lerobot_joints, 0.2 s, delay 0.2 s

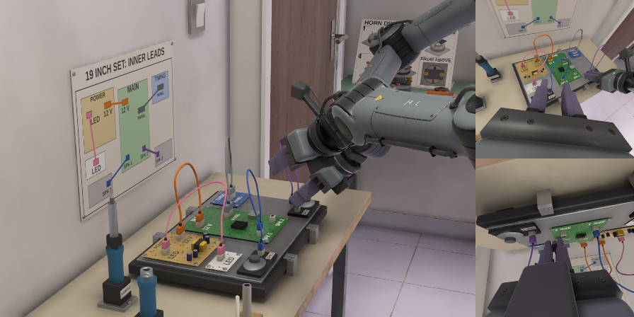R joints 56 29 -99 108 -42 -79 -38, 455 -75 98, 70 -6 -71, 8 100 0, 12. L joints 18 71 -46 135 -20 -28 -111, 434 161 251, 63 -52 -57, -64 -77 0, 29. Torso joints 468. Base. Camera 169 1344 645, 27 -91 -30, -96 -28 0
{"right_j1.pos": 55.8, "right_j2.pos": 28.7, "right_j3.pos": -98.9, "right_j4.pos": 108.1, "right_j5.pos": -42.0, "right_j6.pos": -78.8, "right_j7.pos": -37.7, "right_grip.pos": 13, "left_j1.pos": 18.1, "left_j2.pos": 70.8, "left_j3.pos": -46.4, "left_j4.pos": 135.1, "left_j5.pos": -19.8, "left_j6.pos": -28.5, "left_j7.pos": -110.9, "left_grip.pos": 30, "t1.pos": 468.2, "forward.pos": 0.0, "left.pos": 0.0, "turn_left.pos": 0.0}

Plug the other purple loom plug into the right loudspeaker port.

{"right_j1.pos": 55.9, "right_j2.pos": 28.2, "right_j3.pos": -98.9, "right_j4.pos": 107.4, "right_j5.pos": -42.0, "right_j6.pos": -78.6, "right_j7.pos": -37.9, "right_grip.pos": 0, "left_j1.pos": 18.1, "left_j2.pos": 70.8, "left_j3.pos": -46.4, "left_j4.pos": 135.1, "left_j5.pos": -19.8, "left_j6.pos": -28.4, "left_j7.pos": -110.9, "left_grip.pos": 30, "t1.pos": 468.2, "forward.pos": 0.1, "left.pos": -0.1, "turn_left.pos": 0.0}
